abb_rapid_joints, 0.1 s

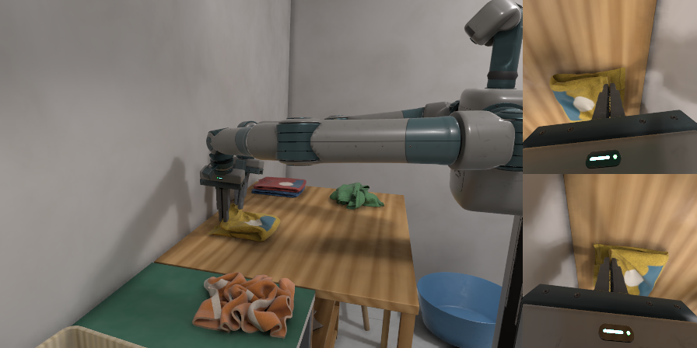R joints 80 17 -78 58 -96 81 -48, 783 -82 818, 6 22 -97, -100 4 -5, 4. L joints 88 12 -98 55 -80 71 -46, 786 43 818, 6 -21 -98, 100 6 5, 4. Torso joints 622. Base. Camera 334 1135 1254, 28 -93 -24, -96 -29 1
T_ROB_R: MoveAbsJ [79.5,16.8,-78.0,58.3,-95.8,81.0,-48.4], vmax, fine, tool0;
T_ROB_R: g_MoveTo 4.0;
T_ROB_L: MoveAbsJ [88.2,12.2,-98.2,54.7,-79.9,70.9,-46.2], vmax, fine, tool0;
T_ROB_L: g_MoveTo 3.5;
Set_torso [622.1];
Set_base [0.0,0.0,0.0];

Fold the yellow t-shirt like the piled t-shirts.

T_ROB_R: MoveAbsJ [77.9,15.6,-78.4,55.0,-96.8,78.7,-48.1], vmax, fine, tool0;
T_ROB_R: g_MoveTo 0.0;
T_ROB_L: MoveAbsJ [86.0,10.3,-98.3,50.0,-80.3,69.8,-48.0], vmax, fine, tool0;
T_ROB_L: g_MoveTo 0.0;
Set_base [0.0,0.1,0.0];
